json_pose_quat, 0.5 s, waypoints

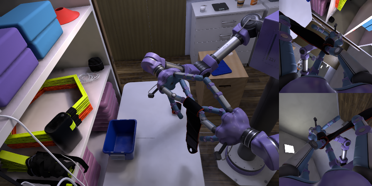R 686 -83 545, -1 98 -22, -98 -5 -20, 0, tips 0 -10 182, 115 0 177, 0 9 183, -129 0 171. L 683 -6 547, 0 -97 -23, 98 -5 21, 2, tips 0 10 181, 135 0 166, 0 -12 181, -131 0 169. Camera 1078 303 1140, -30 -66 -69, -83 54 -15
{"right": {"position": [0.686, -0.083, 0.545], "rotation": [0.483, -0.607, 0.492, 0.396], "gripper": 0.000, "thumb": [0.000, -0.010, 0.182], "index": [0.115, 0.000, 0.177], "middle": [0.000, 0.009, 0.183], "ring": [-0.129, 0.000, 0.171]}, "left": {"position": [0.683, -0.006, 0.547], "rotation": [0.484, 0.610, 0.493, -0.389], "gripper": 0.002, "thumb": [0.000, 0.010, 0.181], "index": [0.135, 0.000, 0.166], "middle": [0.000, -0.012, 0.181], "ring": [-0.131, 0.000, 0.169]}}

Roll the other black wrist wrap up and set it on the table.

{"right": {"position": [0.686, -0.082, 0.545], "thumb": [0.000, 0.004, 0.174], "index": [0.116, 0.000, 0.177], "middle": [0.000, -0.010, 0.174], "ring": [-0.130, 0.000, 0.170]}, "left": {"position": [0.687, -0.005, 0.546], "gripper": 0.000, "thumb": [0.000, -0.001, 0.175], "index": [0.120, 0.000, 0.176], "middle": [0.000, 0.004, 0.172], "ring": [-0.125, 0.000, 0.173]}}
